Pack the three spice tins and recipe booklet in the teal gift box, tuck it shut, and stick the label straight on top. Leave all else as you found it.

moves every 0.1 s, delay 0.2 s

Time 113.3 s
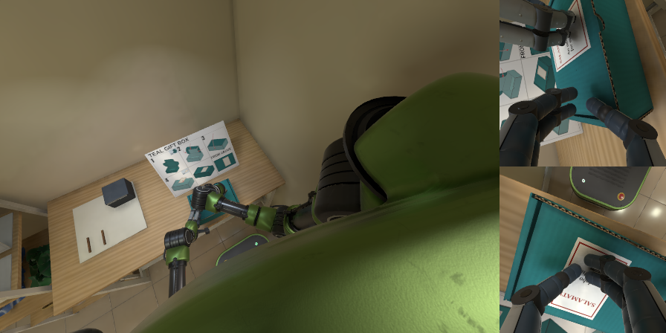C562 R463724317500600501444501417002t500490644i512510646m488509646e534655276 L437722300505560580496580440010t500513644i512485646m488485647e454650186

R478504490t500499501m500503501 Lt500512503
R476503504t500499501m500503501 Lt500513503
R477503520
R478503533t500498501 Lt500513503
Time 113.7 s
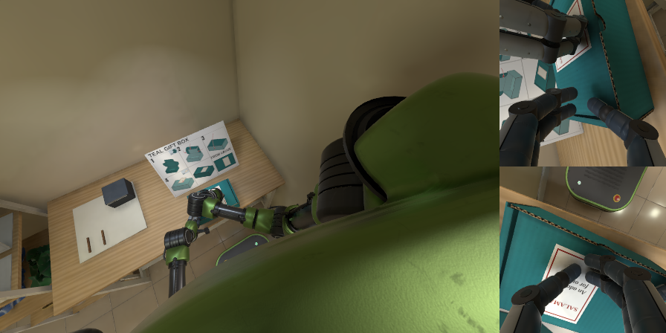C562 R459724312500600501444501417003t500490645i512510646m488510646e532655276 L437722300505560580496580441012t500514645i512485646m488485647e454650186

R479502540t500496502m500503502
R480502541
R482502538t500495502 Lt500513503
R488497527t500495502
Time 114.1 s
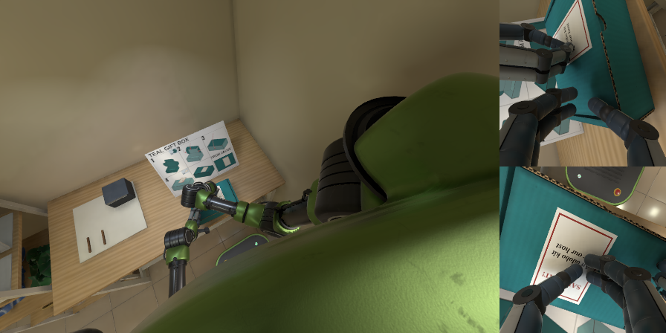C562 R453724320500600500444500417002t500491644i512510646m488511646e523653279 L437722301505559580496580441013t500515645i512485646m488485647e454650186

R493492516t500494502 L500505499t500514503
R497484507 L500497499
R499478502t500499500m500499500 L501490498
R500482500t500502499m500498499 L501490498t500512503
